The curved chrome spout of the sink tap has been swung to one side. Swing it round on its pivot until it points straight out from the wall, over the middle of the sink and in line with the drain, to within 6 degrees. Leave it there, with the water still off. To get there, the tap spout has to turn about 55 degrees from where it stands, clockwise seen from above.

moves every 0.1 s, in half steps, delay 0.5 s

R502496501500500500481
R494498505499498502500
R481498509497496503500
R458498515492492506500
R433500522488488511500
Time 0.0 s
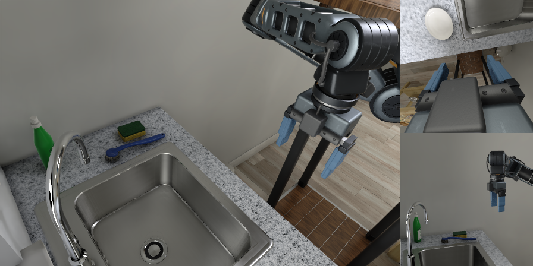C542 R558590340500600500437500578094e548551427

R414500531487486515500
R401500533485482516500e510544553
R396502534485480516500e511546553
R394502534484480518500e511548547
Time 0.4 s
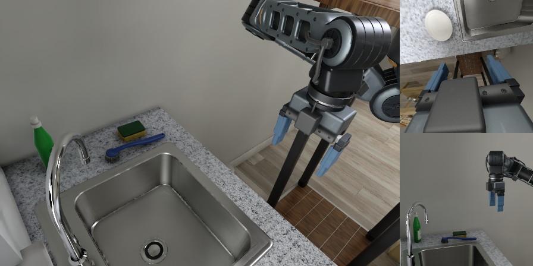C542 R555590341498600498435500576094e548553428

R395500532482482518500e510554543
R393500531482482518500e510552536
R393502531482480520500e510550530
R395502530484480520500
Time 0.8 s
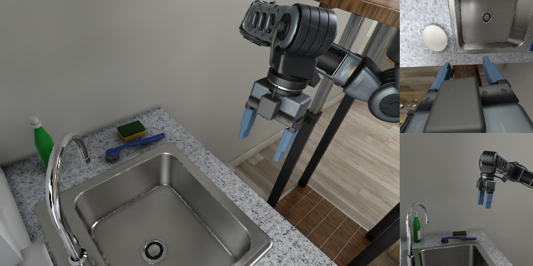C542 R535591348489599487427500568075e549561439

R393502529484480520500
R394502527482480518500
R394504527482482518500e498542499
R393504525482482520500e497534495
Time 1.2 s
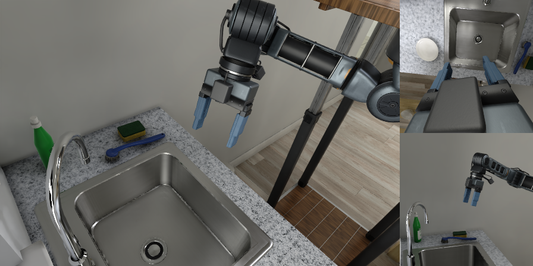C542 R511592355480594473418498557075e552572448

R393506523482480518500
R394508521484482518500
R394512519487484517500
R395514515487486515500
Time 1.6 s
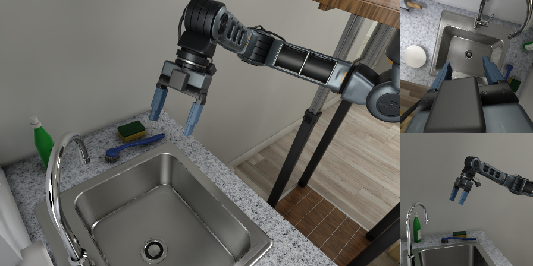C542 R488594362473587458410494544075e553584451

R400520508490490512500
R404526501493494508500
R423532486
R446538470
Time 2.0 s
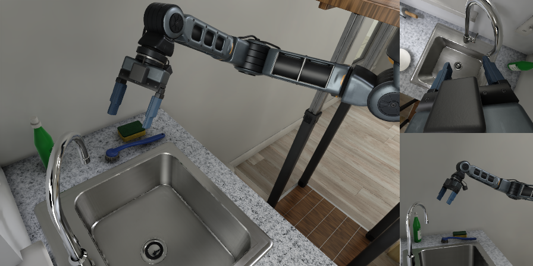C542 R464596368469577444406486532075e550591447

R466540461
R480536461
R488524469
R493514481
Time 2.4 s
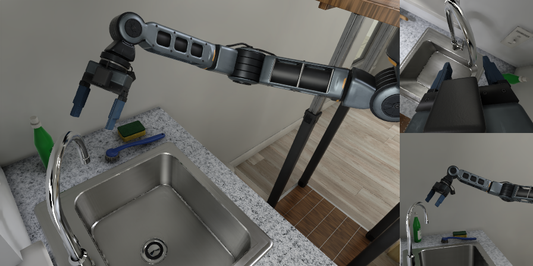C542 R443603371469571437405482526075e544591433

R499504489
hold
hold
hold
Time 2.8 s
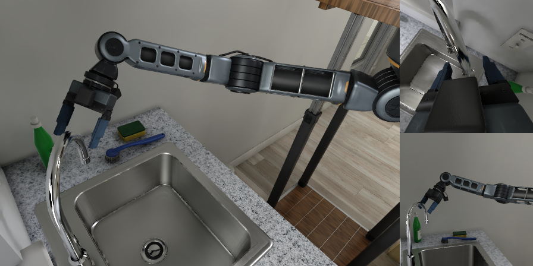C542 R435612363469571437405482526075e540591420

hold
hold
R504492501
R506490502
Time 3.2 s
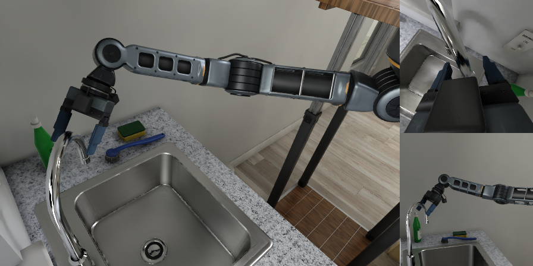C542 R434614361469571437405481526075e539592417

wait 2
R504498499500500500460
R506498500500500500460e500496506
R507496498500500500460
R506494500
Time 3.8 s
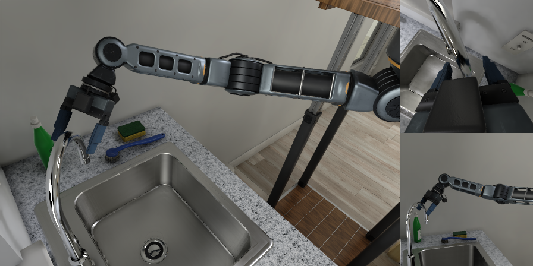C542 R435613362469571437405481526075e539591417

R507496498
R510496501499504502460
R516496503499510502460
R529496502500518500460
R542496500500526500460
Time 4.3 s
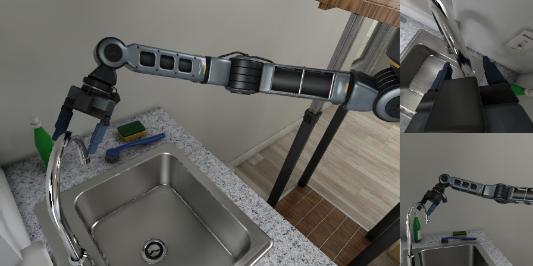C542 R435613362469571437405482526075e540591418

R550496494498530499500
R553498490498532499500e524518559
R556498487500534500500
R557498483500534500500
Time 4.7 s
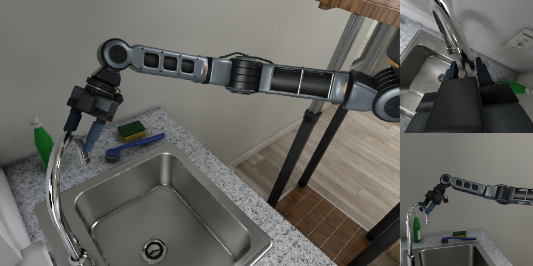C542 R437613362466571438407481530040e541594423

R554498478498534499500
R551498475499534498500
R550498473501534498500e497490497
R546498470500534500500
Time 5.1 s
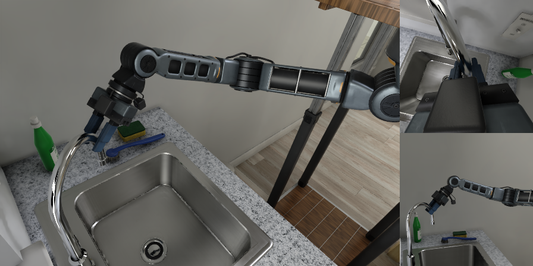C542 R445613362453571447416481550026e547600438

R543498469500534500500
R539498468501532498500
R532498470502528499500
R525498472502524501500
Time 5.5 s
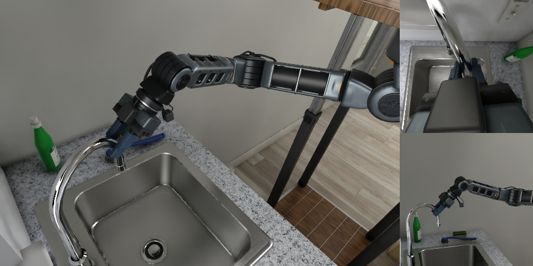C542 R457613359440571462433481572026e550601444

R516498480500516500500
R511498484500510500500e491490481
hold
hold
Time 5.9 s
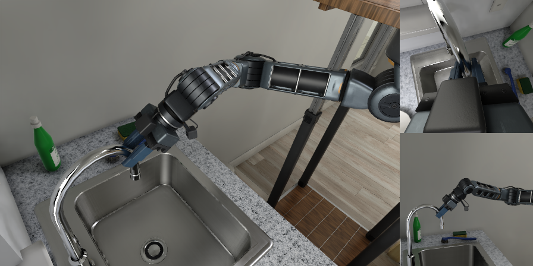C542 R466613353432571479455482587026e548600440

hold
R499498498502500499522
hold
hold
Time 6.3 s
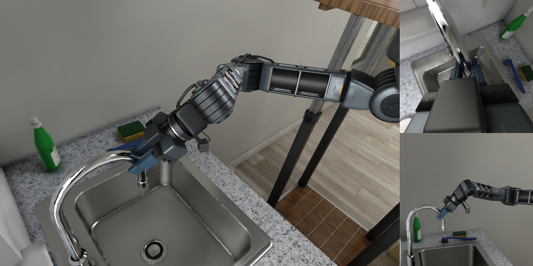C542 R470613349430570489467482593025e545598435

R497498497500498500500
hold
hold
hold
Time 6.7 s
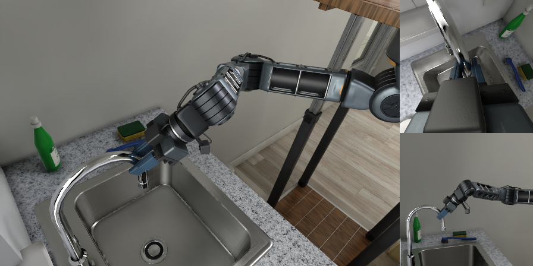C542 R470613349430571490468481593025e545598435

R504496501
R510492501500500500540
R518482503500500500540
R534466506500500500538
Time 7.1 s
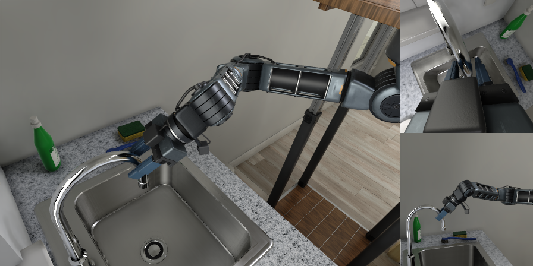C542 R470613349430571489467482593044e545598434

R554452509
R567446511
R575448514e506470521
R579450515
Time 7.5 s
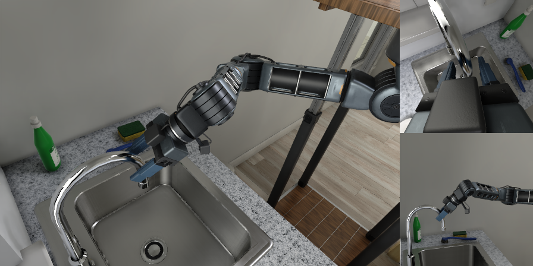C542 R471612349430571489467482593060e545598434

R580456513
R569464512
R552474509e505472512
R530486505e503470511
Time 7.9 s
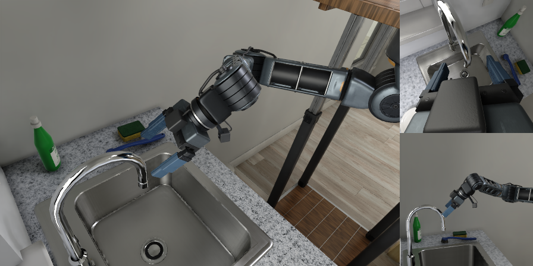C542 R483603350430570489467482593094e546594437

R514492502e503482505
hold
hold
hold
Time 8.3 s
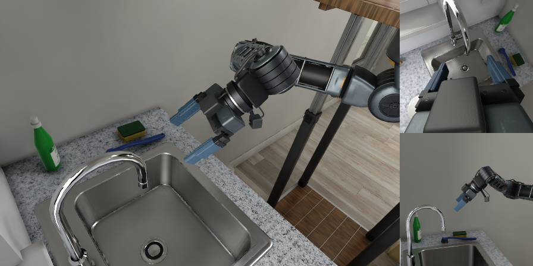C542 R498595353430570489467482593094e547589441

hold
R502498501
hold
hold
hold
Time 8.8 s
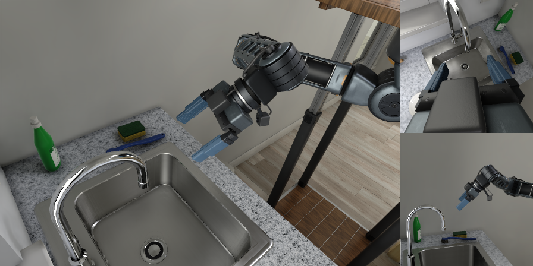C542 R500594353430571489467481593094e548585443

hold
hold
hold
hold
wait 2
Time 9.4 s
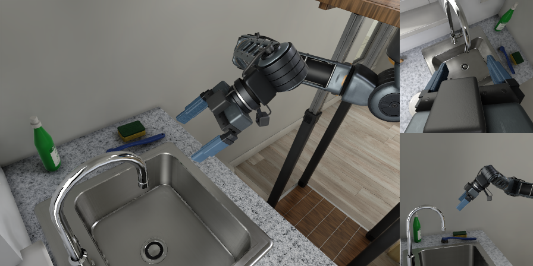C542 R500594353430571489467481593094e548585443

hold
hold
hold
hold
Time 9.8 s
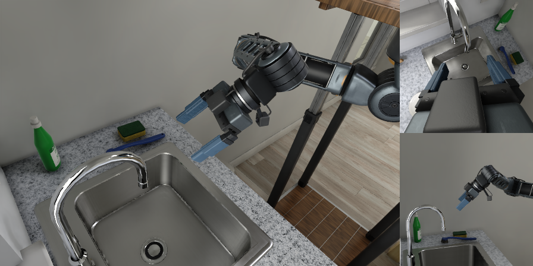C542 R500594353430571489467482593094e548585443

done
